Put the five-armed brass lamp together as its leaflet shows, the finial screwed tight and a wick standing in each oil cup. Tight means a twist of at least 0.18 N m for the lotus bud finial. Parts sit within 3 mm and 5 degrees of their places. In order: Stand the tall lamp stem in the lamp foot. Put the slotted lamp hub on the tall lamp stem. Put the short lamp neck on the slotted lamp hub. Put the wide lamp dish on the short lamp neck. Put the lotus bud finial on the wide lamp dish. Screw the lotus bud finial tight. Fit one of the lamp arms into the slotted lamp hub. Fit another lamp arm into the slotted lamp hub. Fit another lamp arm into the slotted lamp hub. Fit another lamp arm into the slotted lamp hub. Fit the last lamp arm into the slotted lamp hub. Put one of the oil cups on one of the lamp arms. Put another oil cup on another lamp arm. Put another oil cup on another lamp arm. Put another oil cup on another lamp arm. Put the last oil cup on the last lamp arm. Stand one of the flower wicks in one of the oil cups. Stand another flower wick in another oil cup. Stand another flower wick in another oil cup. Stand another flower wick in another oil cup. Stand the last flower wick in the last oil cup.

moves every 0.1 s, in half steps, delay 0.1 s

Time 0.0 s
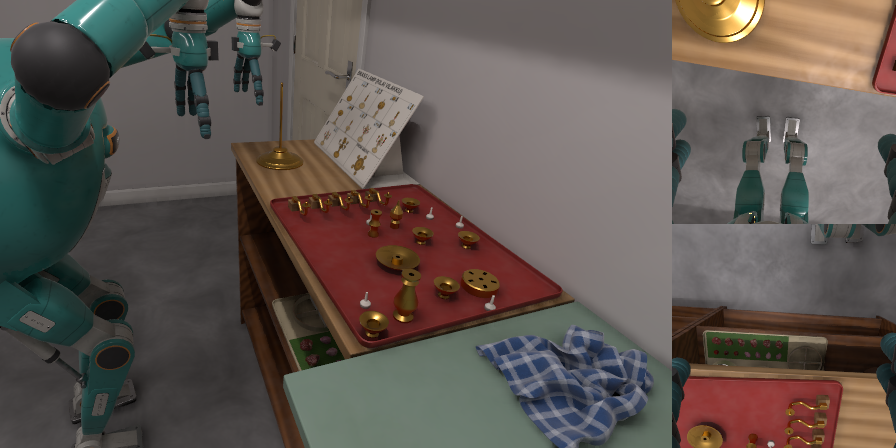C529 R439562442500600499453501588126t500425646i512574647m488574647e423530375 L448568532499600501548501412126t500575645i512426647m488426647e394538575

hold
R500494500 L500494500
R498480499501500498500e492478498 L498478499501500498500e495478497
R496464499e483454495 L496460499e489456493
R496452499501500498500e472434495 L497446497501500498500e487444488
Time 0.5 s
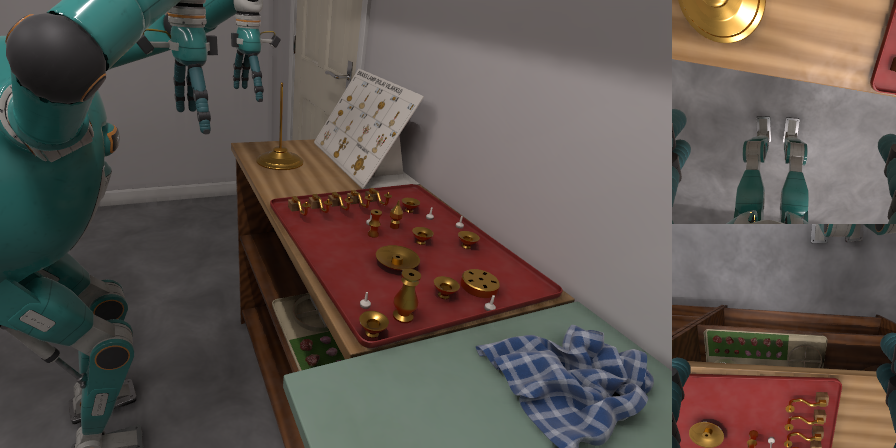C529 R439558442501600499453501588126t500425646i512574647m488574647e422528375 L448564532500600501548501412126t500575645i512426647m488426647e394536574

R498448499501500498500e466426497 L499446498501500498500e487444486
R498448499e466426497 L498446499e485444486
R498456499e466428497 L498456499e483448485
R498458499e463426498 L500458500e482446483
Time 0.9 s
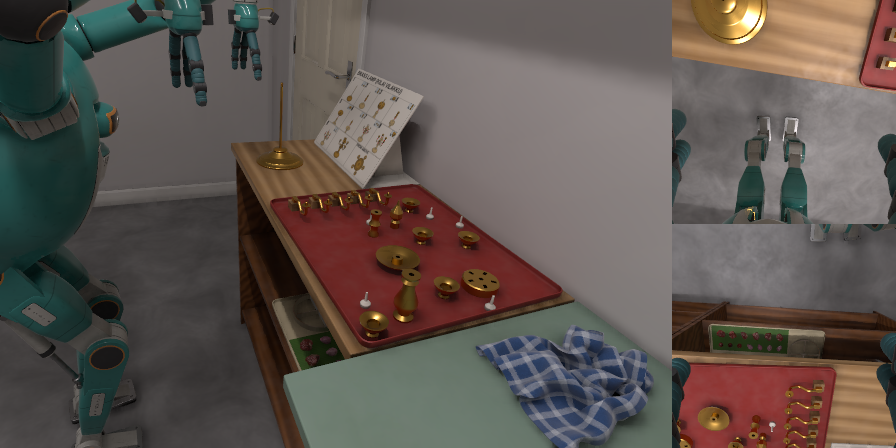C529 R438546441502600500453501588126t500425646i512574647m488574647e415512374 L447552532501600501548501412126t500575645i512426647m488426647e391523571

R498458499502500499500e463426500 L500458500502500499500e480448480
R500458500e460422504 L498458499e480448476
R502464501500500500500e458418511 L500464500500500500500e477452471
R503472503e462420519 L504476501498500501500e478458465
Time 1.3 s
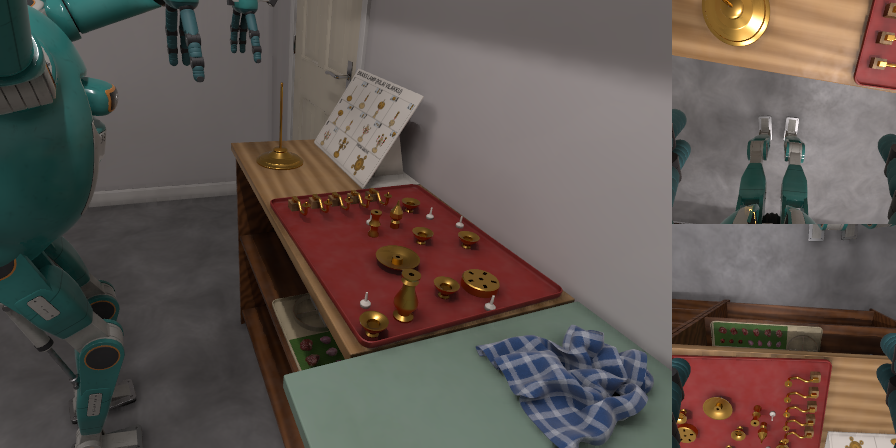C529 R438537441502600501453500588126t500425646i512574647m488574647e406495375 L447542532502600502548501412126t500575645i512426647m488426647e386511567

R507486504499500502500e467428522 L505494503497500503500e479470461
R509502505499500504500e489462518 L507510504497500503500e490490475
Re504494507 L505514503
hold
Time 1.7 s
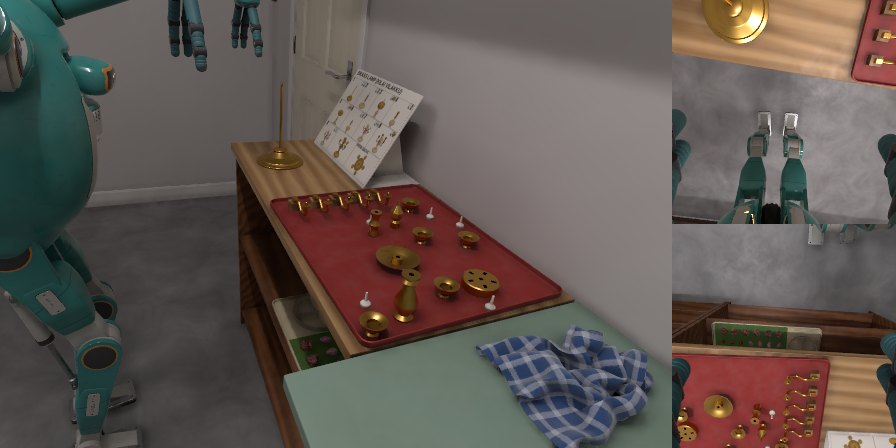C529 R439535442499600499453501588126t500425646i512574647m488574647e399480379 L448541532499600500548501412126t500575645i512426647m488426647e382504559

R500494500501500498500
hold
R496498499 E498502
E483516
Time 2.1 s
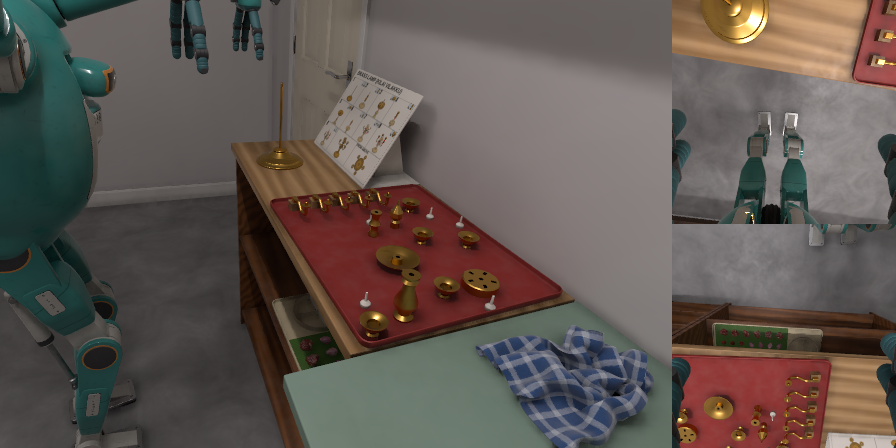C529 R439535442500600499453501588126t500425646i512574647m488574647e400481379 L448542532499600500548501412126t500575645i512426647m488426647e383505560

E461537
E445552
E449549
hold
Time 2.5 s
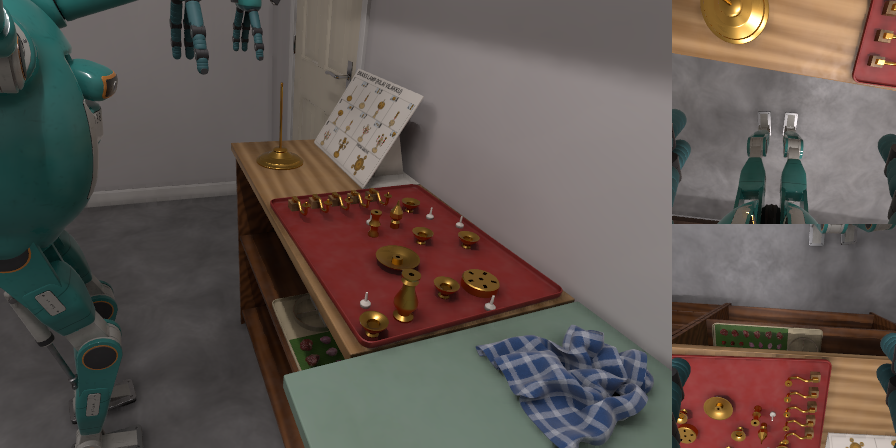C529 R439535442500600499453501588126t500425646i512574647m488574647e400481379 L448542532499600500548501412126t500575645i512426647m488426647e383505560

hold
hold
hold
hold
hold
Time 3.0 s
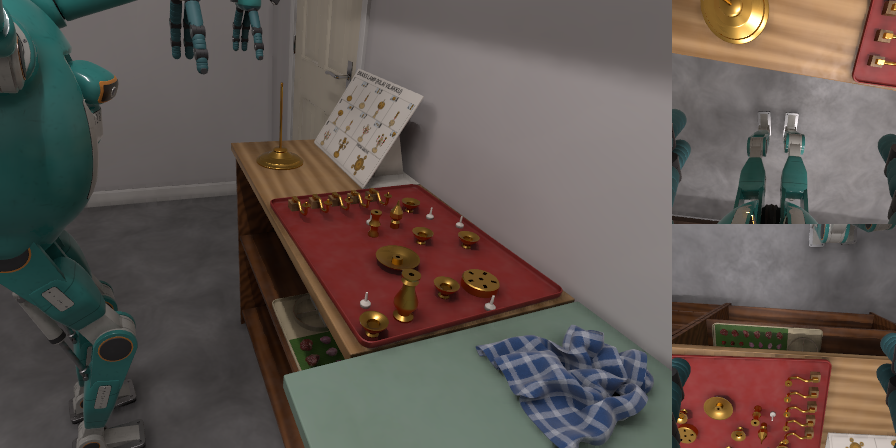C529 R439535442500600499453501588126t500425646i512574647m488574647e400481379 L448542532500600500548500412126t500575645i512426647m488426647e382505560

hold
B503499502
B511495510
B524490520
B536485531
L512506503500500502500 B546481539
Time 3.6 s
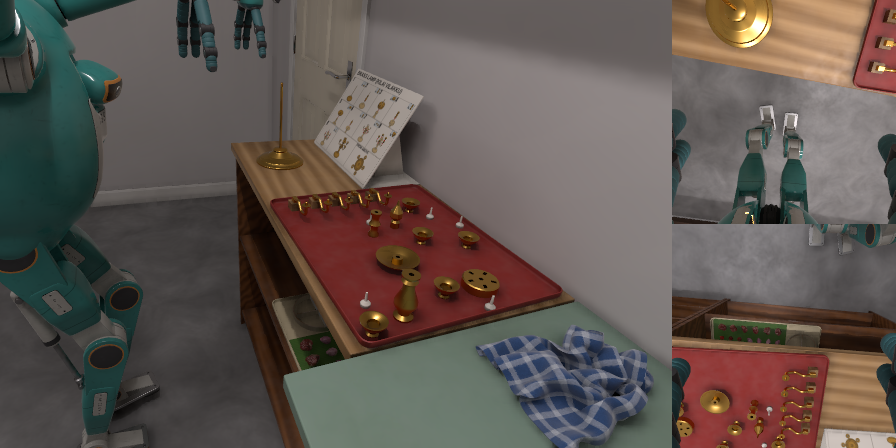C529 R444534445500600499450501587126t500425646i512574647m488574647e409481382 L450541536500600500550500414126t500575645i512426647m488426647e385505562

B552479544
L502498500 B555478545
B553479544
B548481541
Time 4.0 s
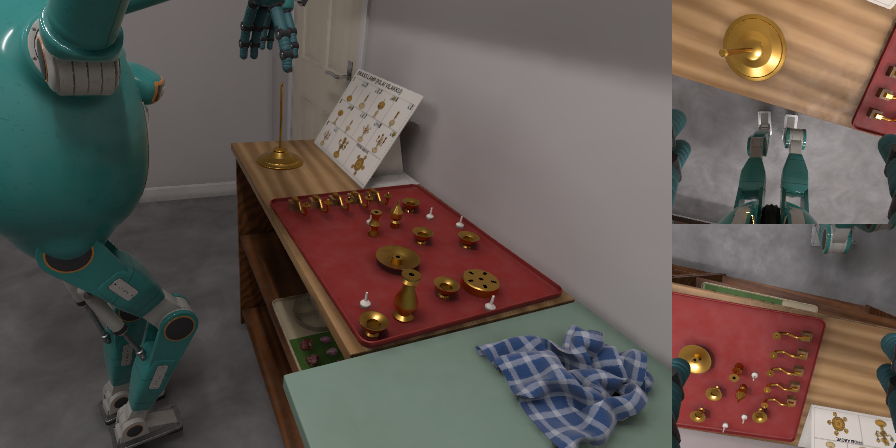C529 R472535463500600499439501580126t500425646i512574647m488574647e444481395 L467542554499600500561501421126t500575645i512426647m488426647e398505571

B539485534
B528489524
B515494513
hold
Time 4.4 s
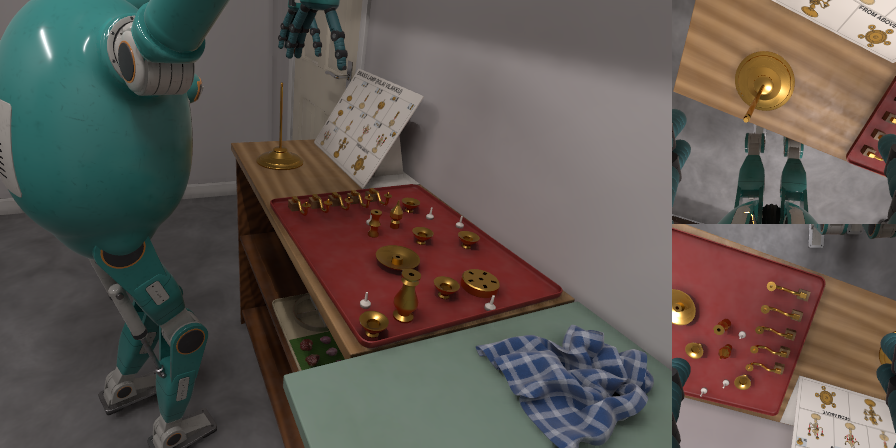C529 R493535481500600499431501573126t500425646i512574647m488574647e471481410 L478542571499600500569501428126t500575645i512426647m488426647e407505579

hold
hold
hold
hold
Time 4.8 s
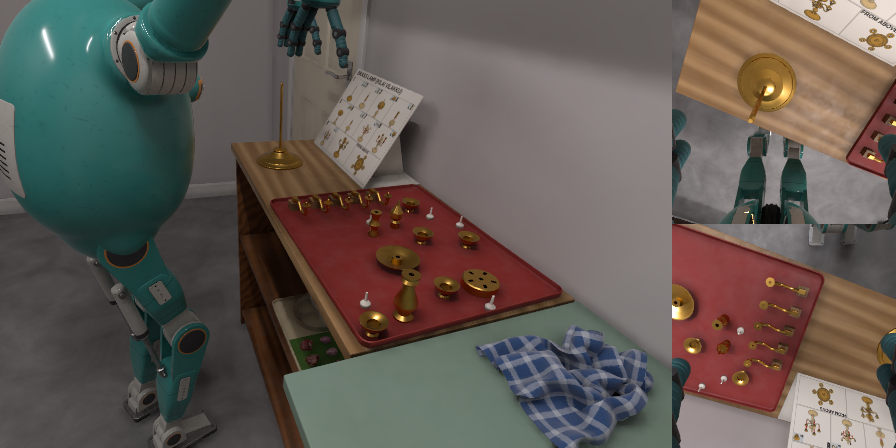C529 R492535482500600499431501572126t500425646i512574647m488574647e472481411 L477541571500600500570501428126t500575645i512426647m488426647e407505580

hold
hold
hold
hold
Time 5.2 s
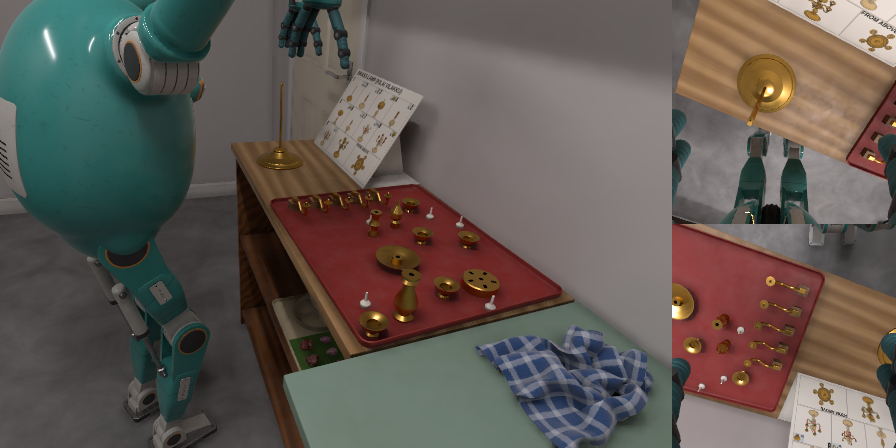C529 R493535482500600499431501572126t500425646i512574647m488574647e473481411 L477542571499600500570501428126t500575645i512426647m488426647e407505580

hold
hold
R506498495501504498500
R514496488499512496500
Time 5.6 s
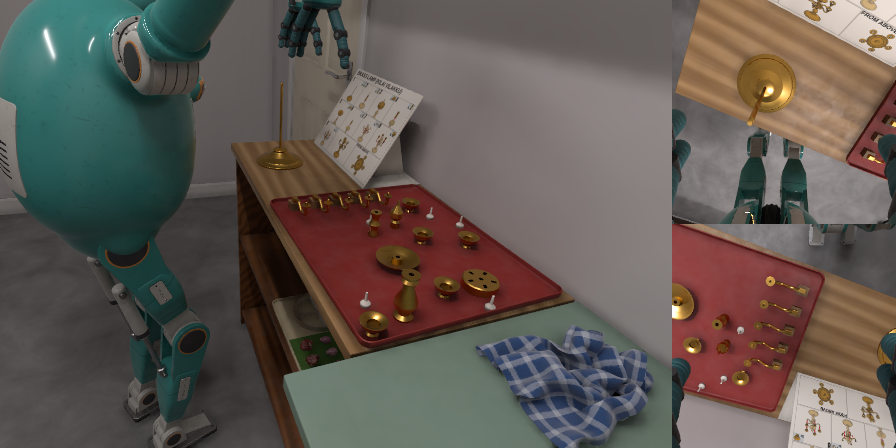C529 R493535482500600499431501572126t500425646i512574647m488574647e473481411 L477542572499600500570501428126t500575645i512426647m488426647e407505580

R527494481498520493500
R538492472498526491500e493502488
R546490464498534491500e491502483
R554486454498544487500e489504480
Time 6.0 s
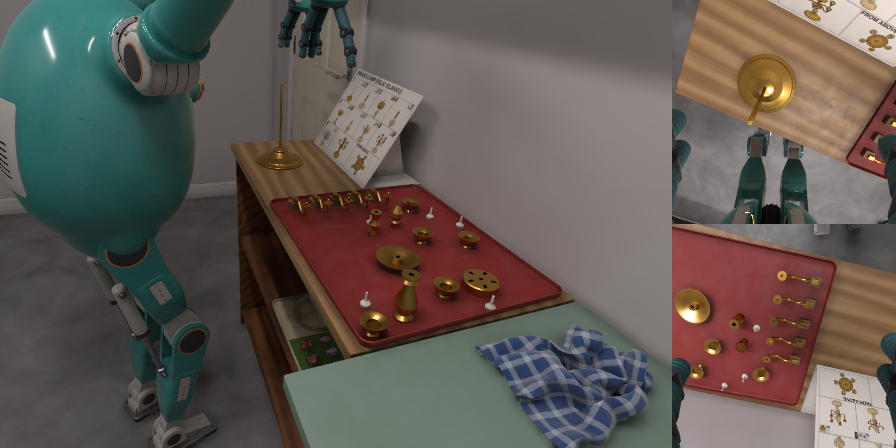C529 R499534478504600498442504581126t500425646i512574647m488574647e472482409 L477542571499600500570501428126t500575645i512426647m488426647e407505580

R559486443498550485500e490508478
R562488433498554485500e491512474
R565488424498560485500e492512472
R563490415498566485500e492514472
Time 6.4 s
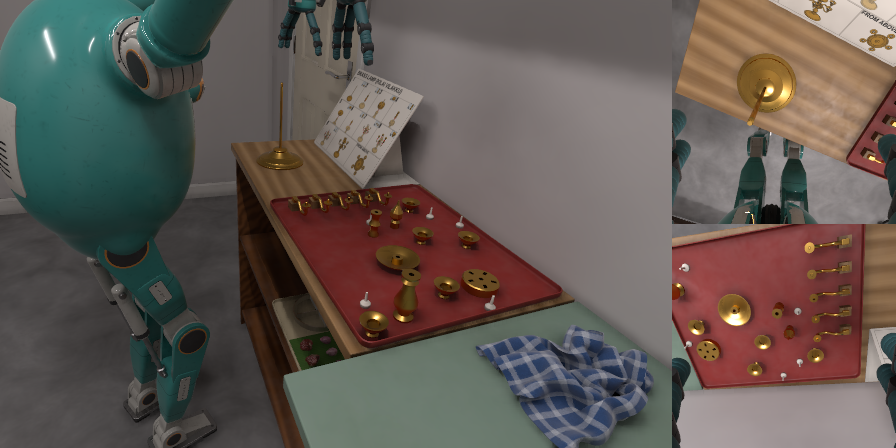C529 R512531465513599494476509597126t500425646i512574647m488574647e470484403 L477542572499600500570501428126t500575645i512426647m488426647e407505580

R559494407496568484500e492516472
R557498402496570484500e495520475
R551500401496570484500e495520474
R545506401496570486500e499522477
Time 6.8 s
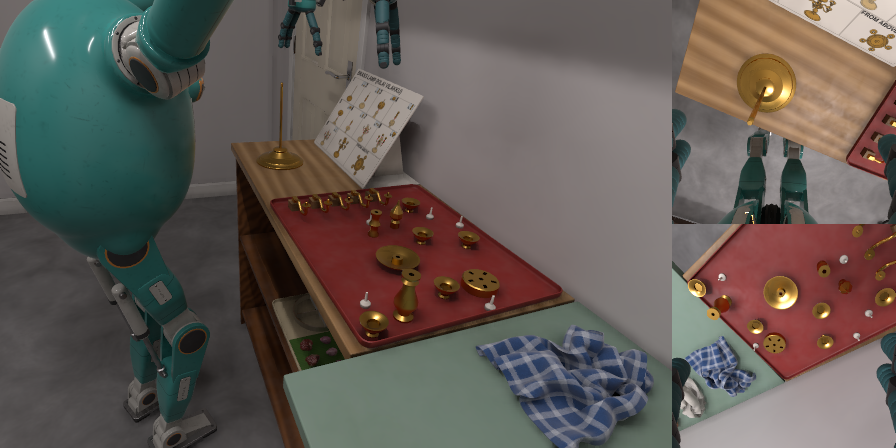C529 R525529445519597484528510595126t500425646i512574647m488574647e469488397 L477542571499600500570501428126t500575645i512426647m488426647e407505580

R536508402496568486500e501524477
R530516409493564488500e503526482
R525514416493562488500e503524484
R519516422493558488500e504522487
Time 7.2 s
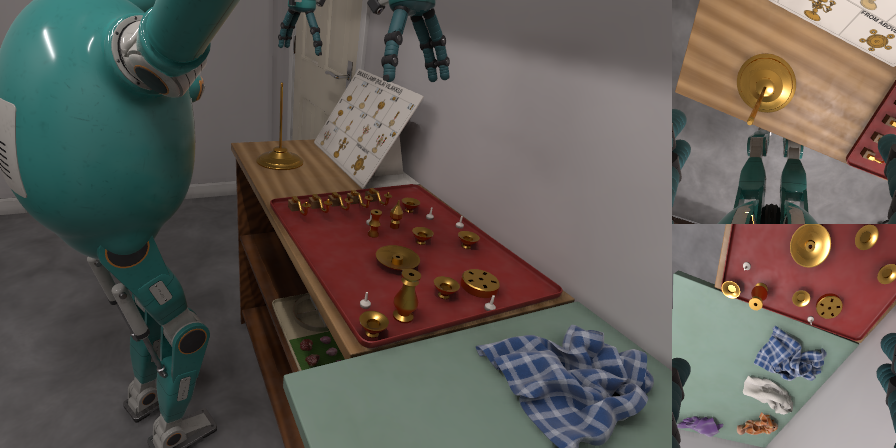C529 R534532424517594472572507569126t500425646i512574647m488574647e469493392 L477542571499600500570501428126t500575645i512426647m488426647e407505580

R513514429493552489500e504520487
R510516438492544491500e507520490
R507516450492538493500e506516494
R505514462492530493500e506514495
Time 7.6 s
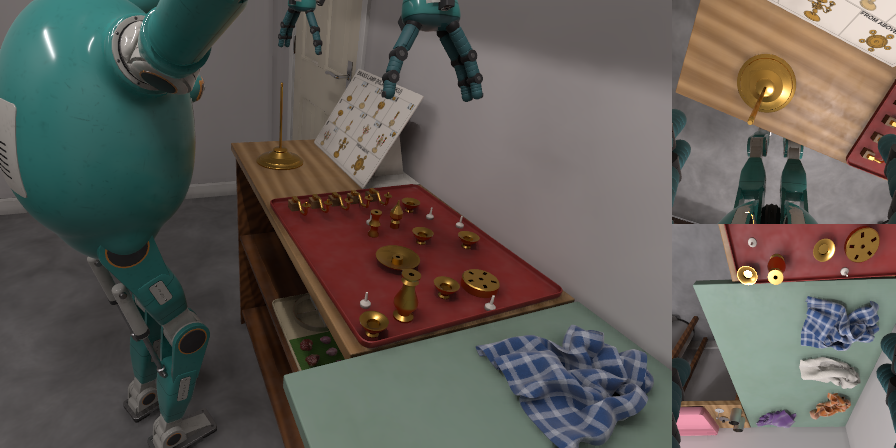C529 R537535408511592462594503534126t500425646i512574647m488574647e470498389 L477541571500600500570501428126t500575645i512426647m488426647e407505580

R503508470494524494500e504512495
R502504480497516497500
R501504490499508498500
R499502496
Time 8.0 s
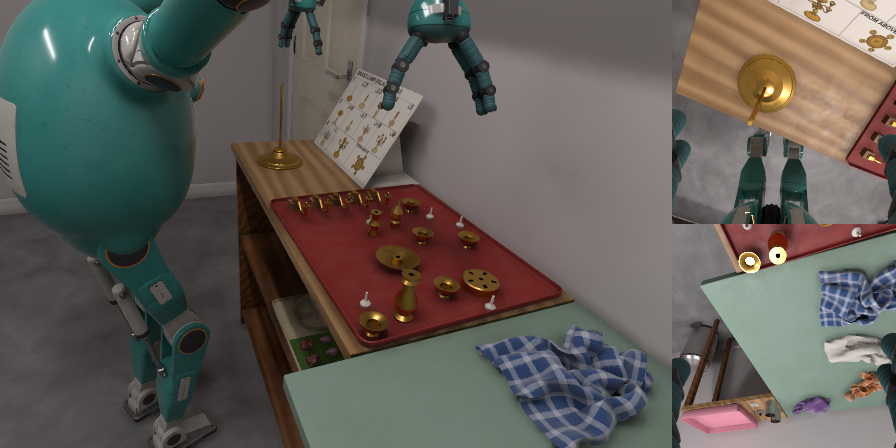C529 R538537401507590456599500516126t500425646i512574647m488574647e471500389 L477541571499600500570501428126t500575645i512426647m488426647e407505580

hold
R500500500
hold
R500504500t500503500i500497500m500497500 L498500501t500498500i500501500m500501500
R500522500t500506502i500496501m500496501 L481506507t500495502i500504502m500504502e480498523
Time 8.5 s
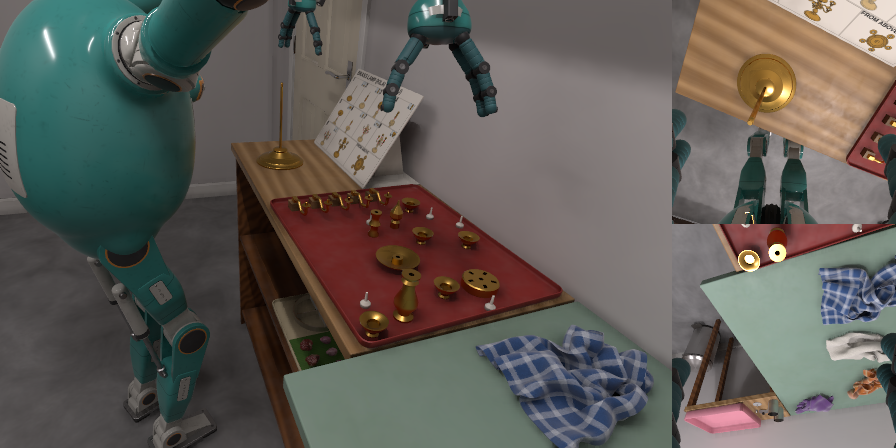C529 R538537400507589456599500515126t500425646i512574647m488574647e470500388 L477542571499600500570501428126t500575645i512426647m488426647e407505580

R500546500t500503500i500498500m500498500 L457518516t500497500i500503500m500503500e456496549
R499574502t500503499i500496499m500496499 L426532530t500496500i500504500m500504500e427506576
R499600502500502500500t500506499i500492499m500492499 L399542538t500493499i500507499m500507499
R501614502t500510500i500489500m500489500 L382548544t500493501i500501500m500501500
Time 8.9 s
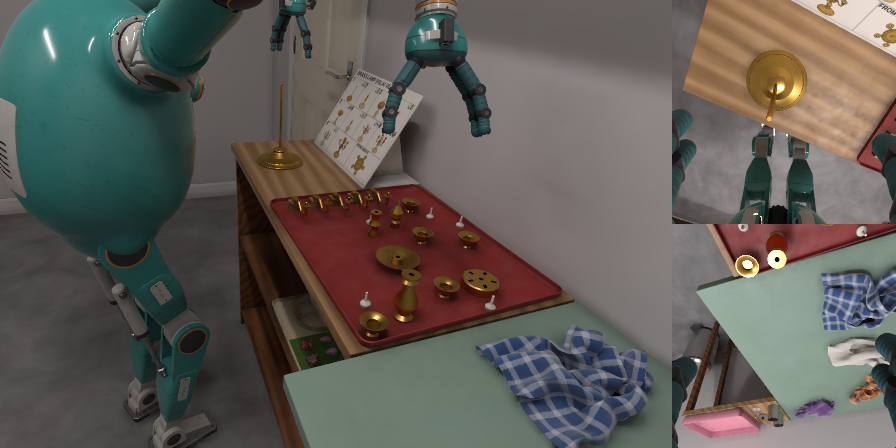C529 R538547400507589455599500515122t500430646i512569647m488569647e469500388 L468545575499600501570501428123t500571646i512430647m488430647e397505590

R502620501500500500500t500510500i500488500m500488500 L375550548t500490502i500507502m500507502
R500620500t500508500i500488500m500488500 L372552549t500498499i500505499m500505499
R500618500500500500500t500506500i500489500m500489500 L372554549t500494498i500509499m500509499
R500616500t500505500i500488500m500488500 L372554549t500494499i500508499m500508499
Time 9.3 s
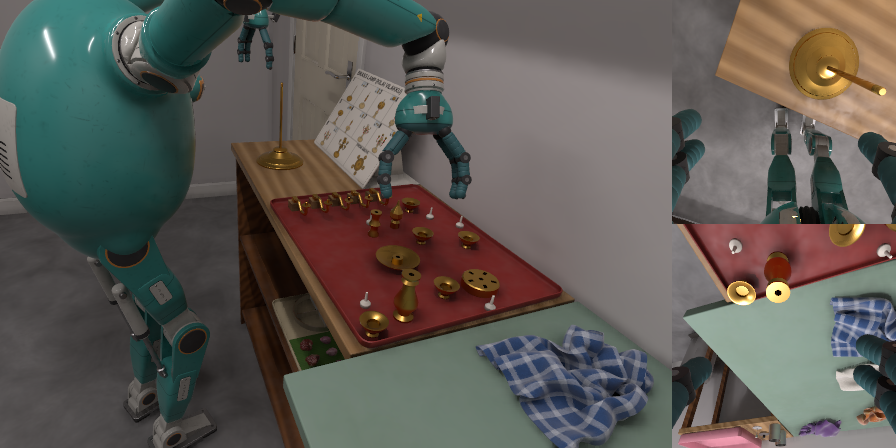C529 R538574400506589455599500514097t500442646i512555647m488555647e472501389 L441557585500600500570500428107t500561647i512437648m488437648e371511608

R500608500t500506500i500488500m500488500 L372554549500500500500t500493499i500510499m500510499e358516520
R500580500t500507499i500495500m500495500 L372552549t500494500i500511500m500511500
R500554500t500509500i500495500m500495500 L372552549t500494500i500512500m500512500
R500526500t500509500 L373552547t500494500i500512500m500512500
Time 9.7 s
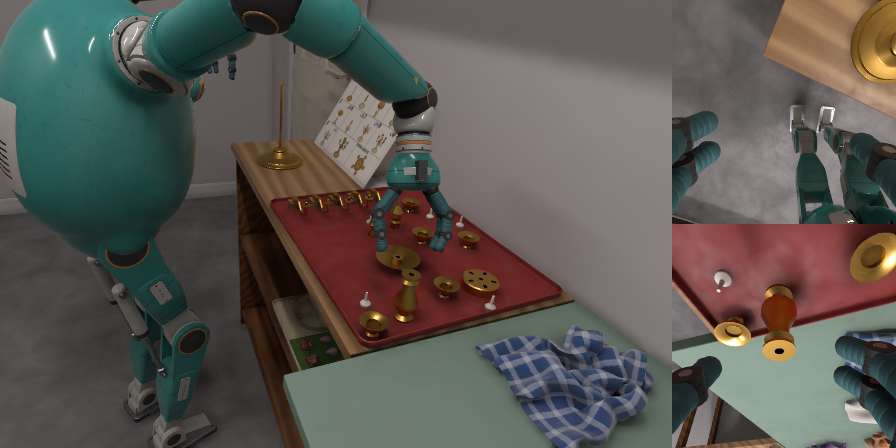C529 R538596400506589455599501514077t500449646i512542647m488542647e479507392 L412569595500600500570500428088t500554645i512449646m488449646e339516612

Rt500499500i500498500m500498500 L373554547t500493500i500512500m500512500
Rt500507499i500491499m500491499 L373554547t500492500i500512500m500512500
Rt500503500i500499500m500499500 L374558543t500492500i500512500m500512500
Rt500505500 L377568534t500492500i500510500m500510500
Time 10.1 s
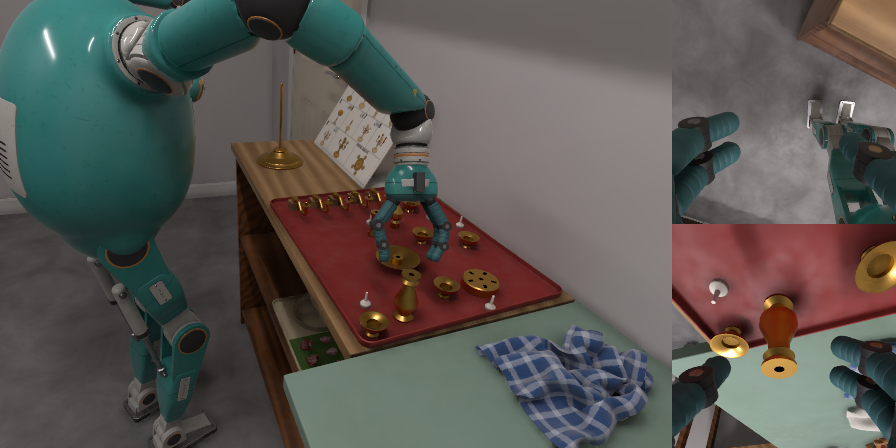C529 R537600400506589455599500514067t500455646i512538647m488538647e480508392 L384581606500600500570500428066t500546646i512463647m488463647e309515603

L383578521t500489500i500505500m500505500
L390590504t500488500i500505500m500505500
L399602488502500501500t500488500i500505500m500505500
L414610472t500497499i500504499m500504499
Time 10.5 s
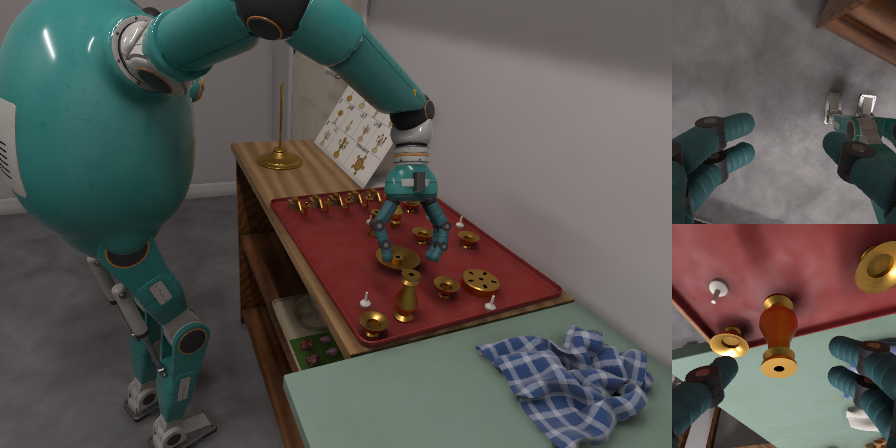C529 R537600400506589455599500514063t500459646i512539647m488539647e480508392 L357598610500600499570499428044t500534646i512472647m488472647e293508589

L427616457t500488496i500512497m500512497
L440620450t500498500i500501500m500501500
L452624446t500491498i500505499m500505499
L464630447t500501502i500497502m500497502
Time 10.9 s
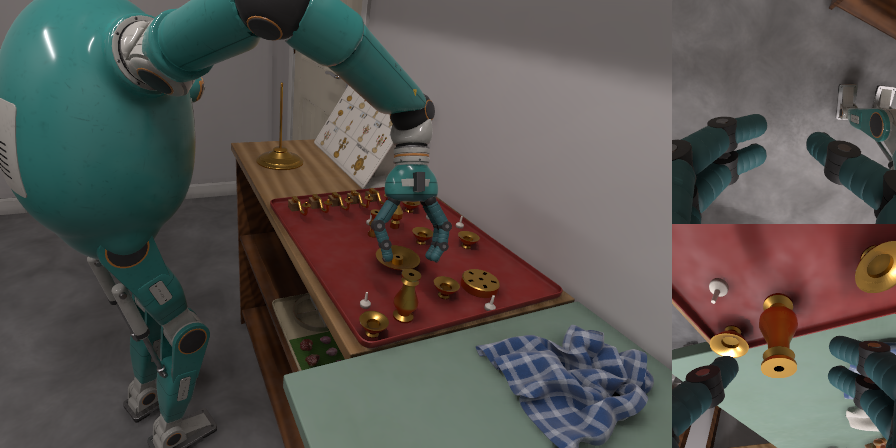C529 R538600400506589455599500514063t500459646i512539647m488539647e480508392 L340624601500600500570500428025t500523644i512481645m488481645e292510588

L476634449t500499500i500501500m500501500e528596552
L490634451t500497499i500504499m500504499e537612549
L503636455502500501500t500502500i500499500m500499500e538626539
L517634459t500499500i500501500m500501500
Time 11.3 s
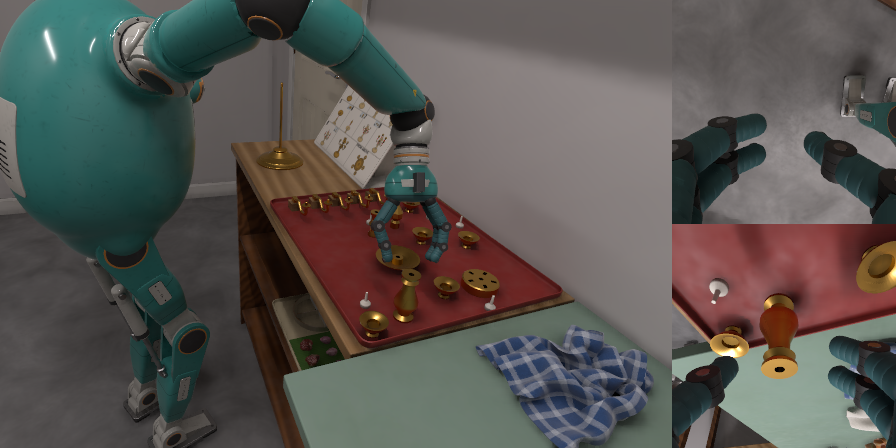C529 R537600400506589455599501515063t500459646i512539647m488539647e480508392 L334653589500600499570499428024t500522644i512481646m488481646e298530599

L520638456t500500502i500498501m500498501
L528634463t500498500i500502500m500502500
L529636461t500499501i500500501m500500501
L527636460t500498500i500502500m500502500e548628464
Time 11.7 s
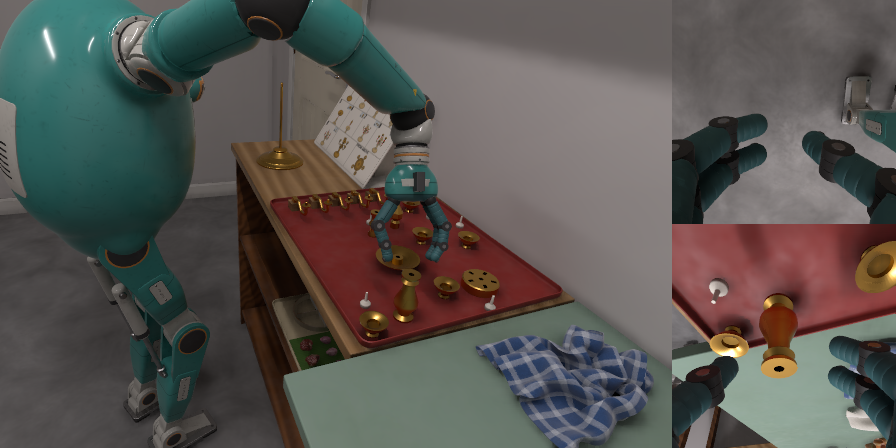C529 R538600400506589455599500514063t500459646i512539647m488539647e480508392 L339684580500600499570500428023t500521645i512481646m488481646e306561601

L529634461t500494499i500505499m500505499
L526626462t500499500i500501500m500501500
L522614467i500499501m500499501
L518584476t500502501i500498501m500498501
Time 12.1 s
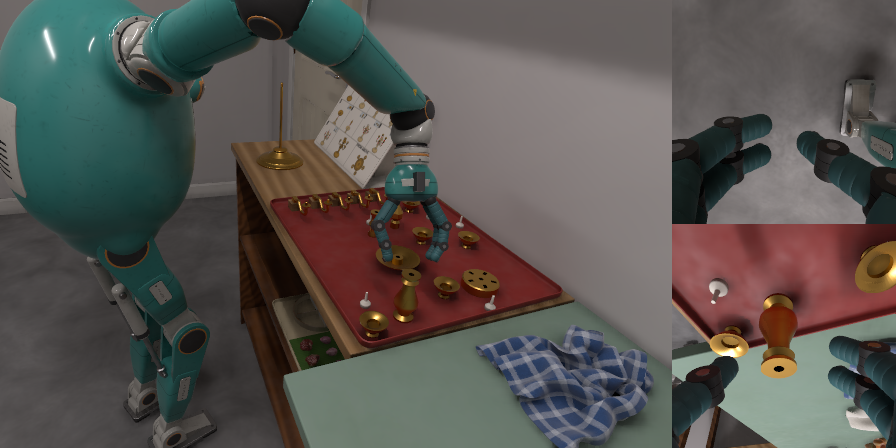C529 R538600400506589455599500514063t500459646i512539647m488539647e480508392 L345713571500600499570500428016t500517645i512484646m488484646e317588590

L511554485
L504526493
hold
hold
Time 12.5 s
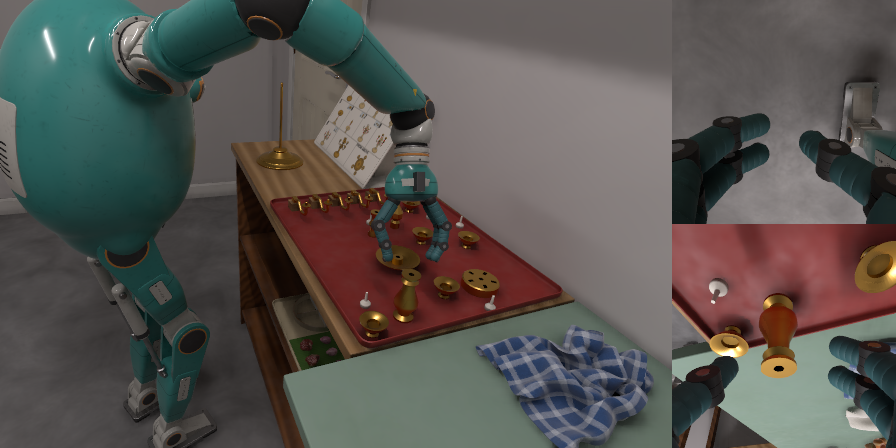C529 R538600400506589455599500514063t500459646i512539647m488539647e480508392 L348727566500600500570500428020t500519646i512482647m488482647e324599582

hold
R496518499
R491536495
R493544489
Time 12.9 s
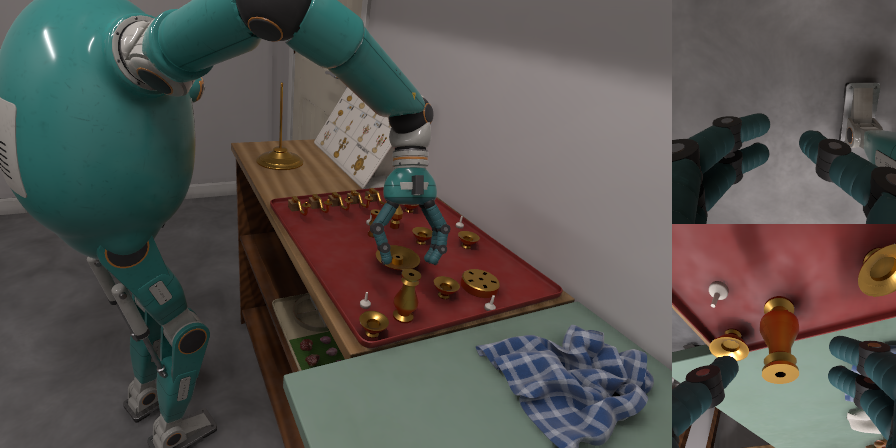C529 R537602400506589455599500514063t500459646i512539647m488539647e481508392 L348727566500600500570500428020t500519646i512482647m488482647e324599582

R499546483
R503546478
R503544476
R502540480
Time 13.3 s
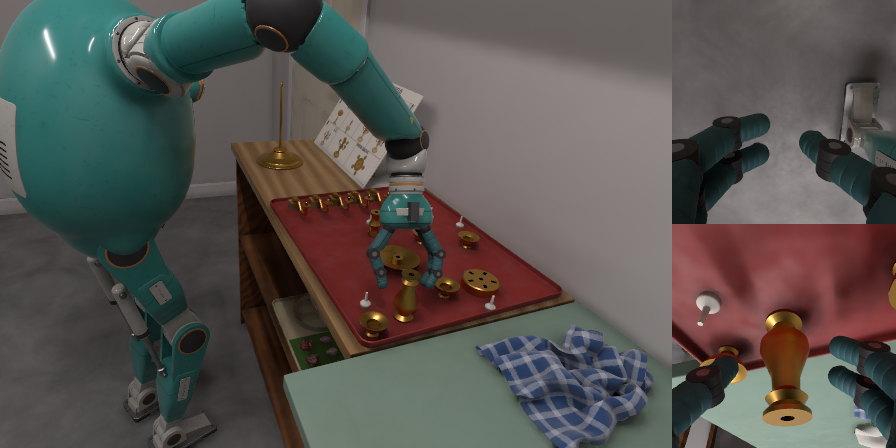C529 R537612396506589455599500514063t500459646i512539647m488539647e483511393 L348727566500600500570500428020t500519646i512482647m488482647e323599582

R503534484
R501518490
hold
hold
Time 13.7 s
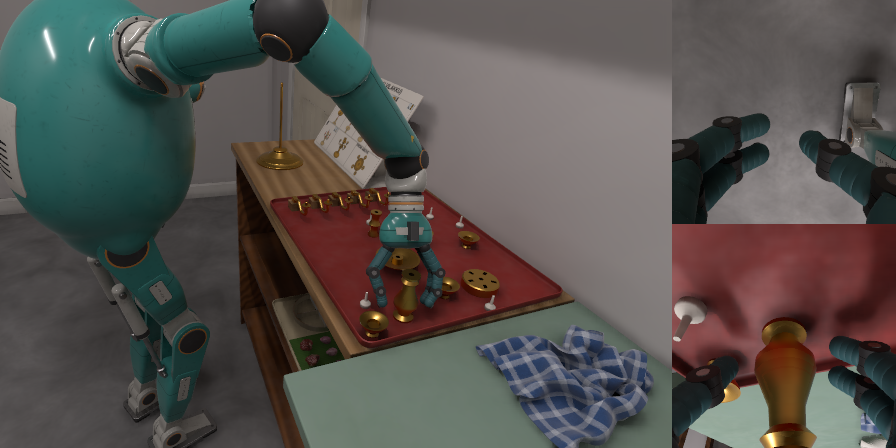C529 R537618393506589455599500514063t500459646i512539647m488539647e485514394 L348727566500600500570500428020t500519646i512482647m488482647e323599582

Rt500504500i500496500m500496500
Rt500512500i500488500m500488500
Rt500512500i500488500m500488500
Rt500512500i500488500m500488500
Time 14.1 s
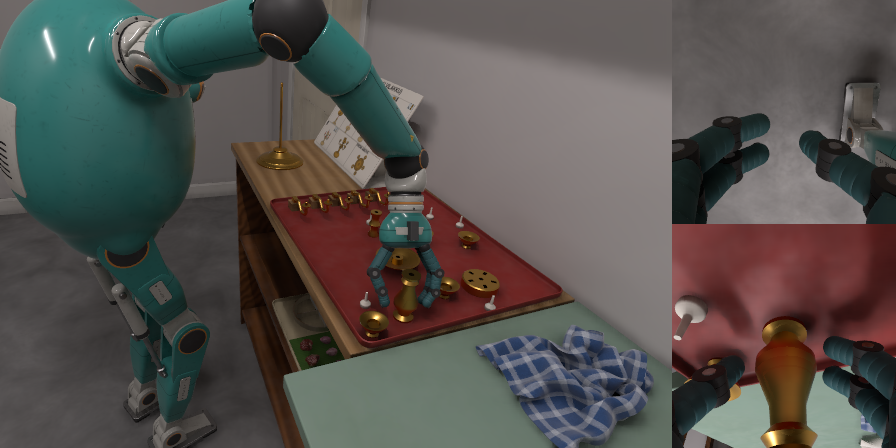C529 R537618393506589455599500514049t500467646i512532647m488532647e485514394 L348727567500600500570500428020t500519646i512482647m488482647e323599582

Rt500509500i500492500m500492500
Rt500506499i500496499m500496499
Rt500510496i500493497m500492497
Rt500516494i500488496m500487496
R500498500t500516494m500487496
R502486501t500517494i500486496m500486496
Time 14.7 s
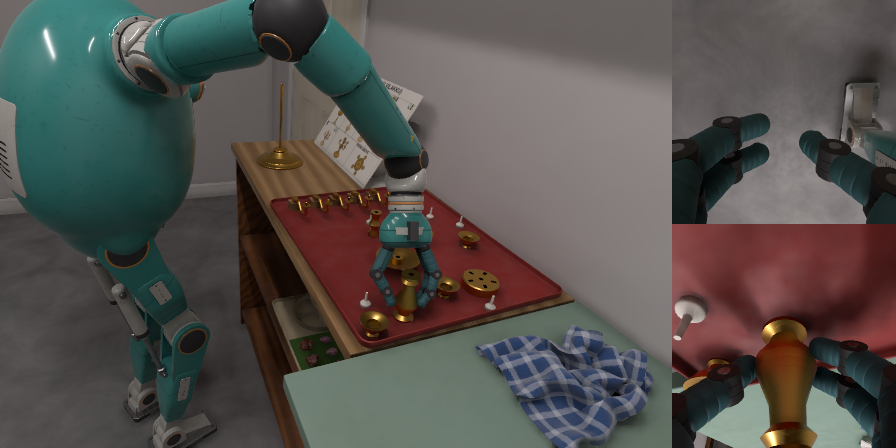C529 R537618393506589455599500514033t500475645i512525646m488525646e485514394 L348727566500600500570500428020t500519646i512482647m488482647e323599582

R502472501t500517494
R500466500t500518494i500485496m500485496
R498466501
R499478502
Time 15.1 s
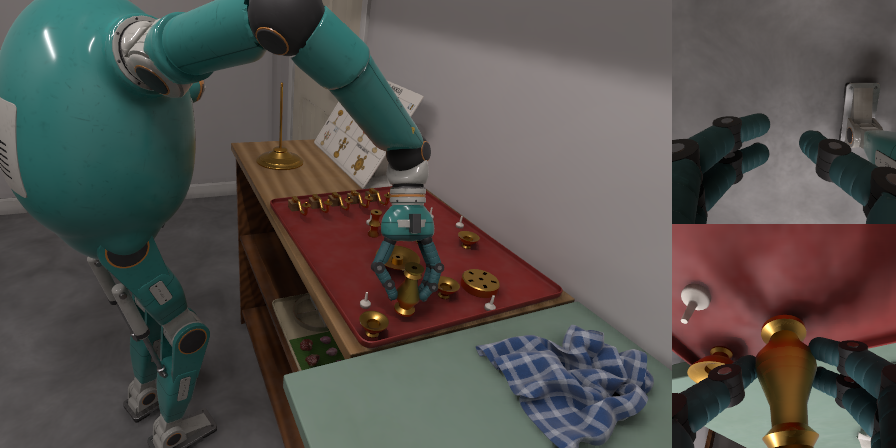C529 R537614393506589455599500514032t500475645i512524646m488524646e483512393 L348727567500600500570500428020t500519646i512482647m488482647e323599582

hold
Rt500519493
hold
E502499
E519495
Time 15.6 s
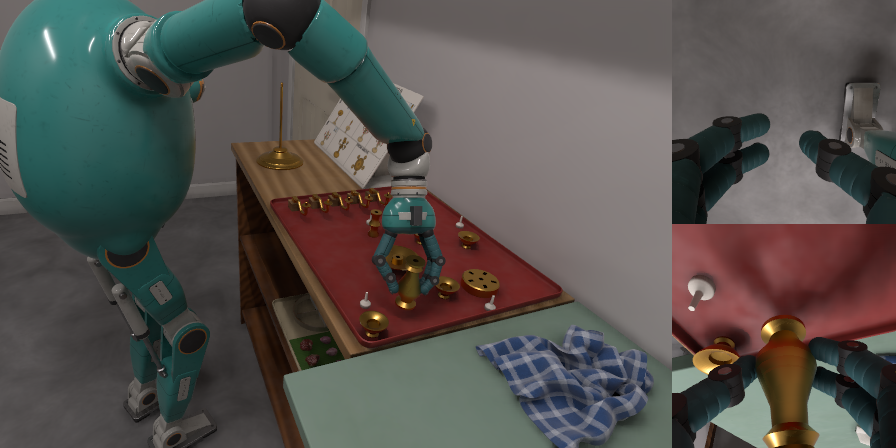C529 R537611393506589455599500514032t500475645i512524646m488524646e482511393 L348727566500600500570500428020t500519646i512482647m488482647e323599582

E548488
E579480
E596476
E592477
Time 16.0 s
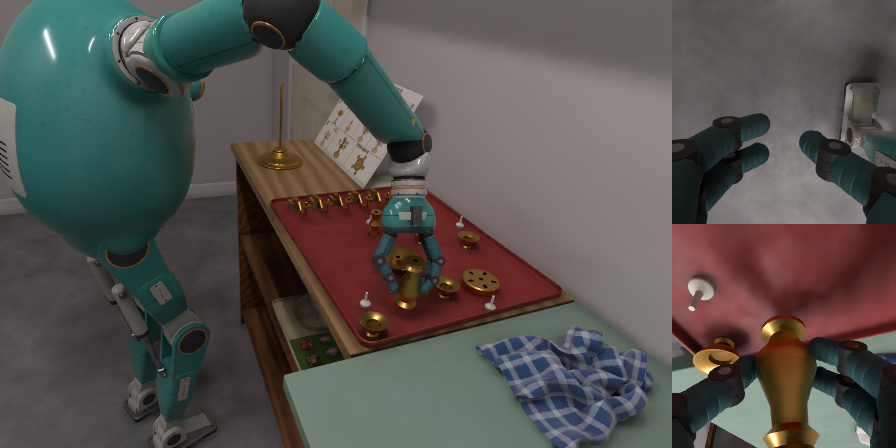C529 R537611393506589455599500514032t500475645i512524646m488524646e482511393 L348727566500600500570500428020t500519646i512482647m488482647e323599582

E567484
hold
hold
hold
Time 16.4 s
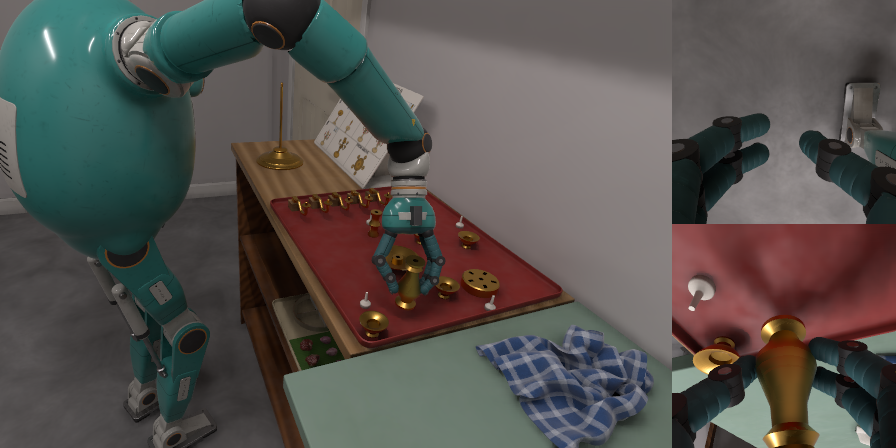C529 R537611393506589455599500514032t500475645i512524646m488524646e482511393 L348727566500600500570500428020t500519646i512482647m488482647e323599582

hold
hold
hold
R498496504
R491490520500496500500
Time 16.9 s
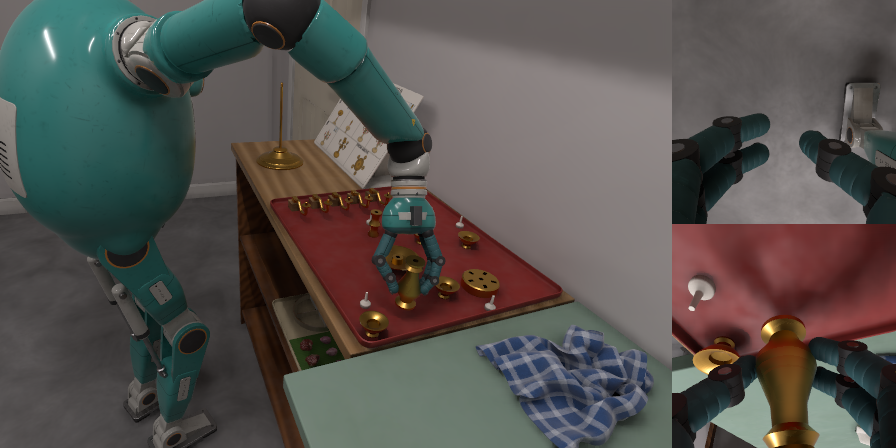C529 R537611393506589455599500514032t500475645i512524646m488524646e482511393 L348727566500600500570500428020t500519646i512482647m488482647e323599582

R482484542499492499500
R470476570499490499500
R461468595500486500500
R457462605500482500500
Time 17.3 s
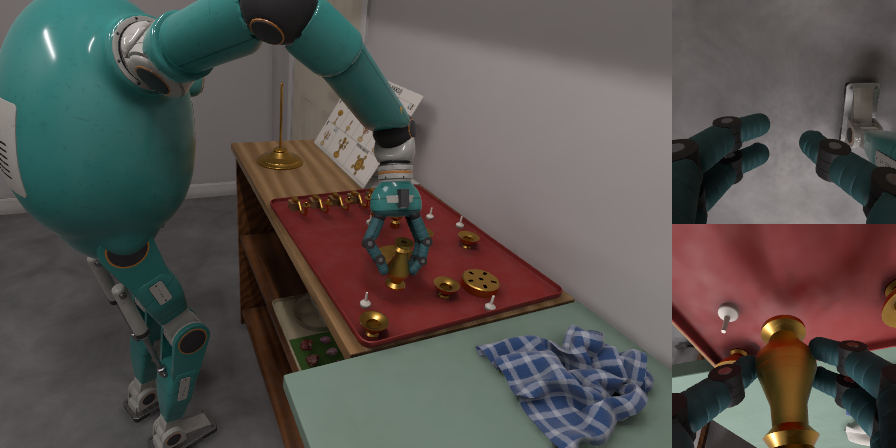C529 R532607405510589455598500521032t500475645i512524646m488524646e482509393 L348727566500600500570500428020t500519646i512482647m488482647e323599582

R455462609500482500500
R454464611500482500500
R454462611500482500500
R455462609500482503500
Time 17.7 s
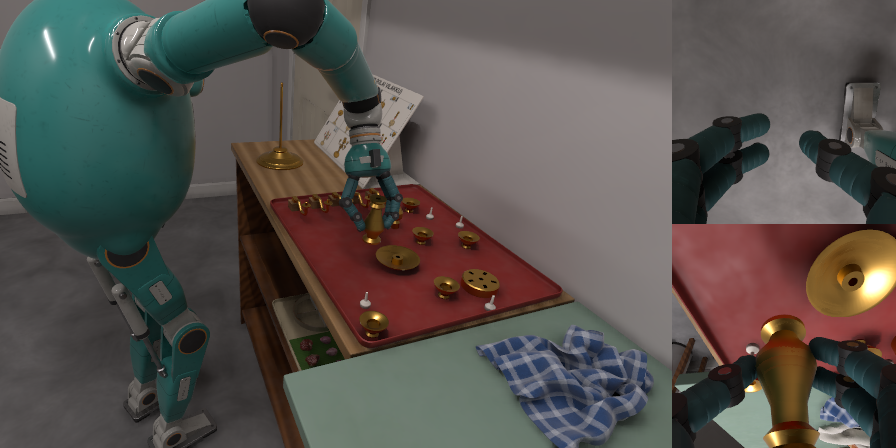C529 R522599429517589457594499535032t500475645i512525646m488524646e484510394 L348727566500600500570500428020t500519646i512482647m488482647e323599582

R455464609500482503500
R454464611500482500500e553532555 Le499500499
R455462609500482500500e555528572
R455460609500482500500
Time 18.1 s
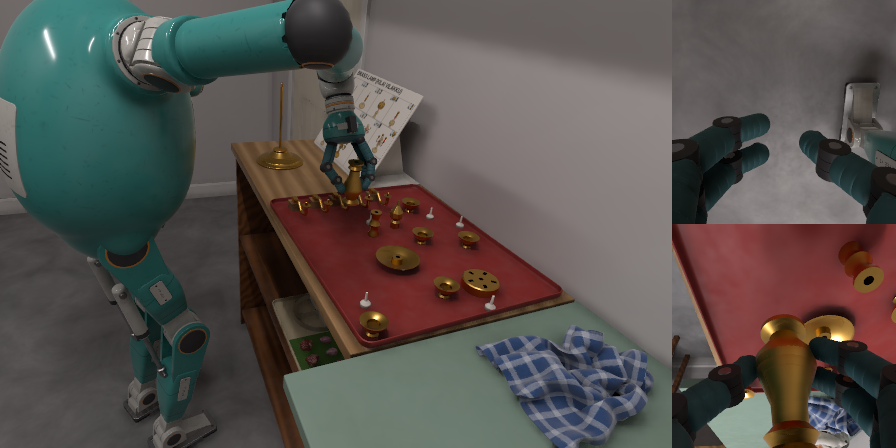C529 R513591454523589460588499548032t500475645i512525646m488524646e493517403 L348727566500600500570500428020t500519646i512482647m488482647e323599582

R454464608500482500500
R454464611500482500500e547516607
R454464611500482503500e533482618
R454462611501482501500e519454623 Le508498506
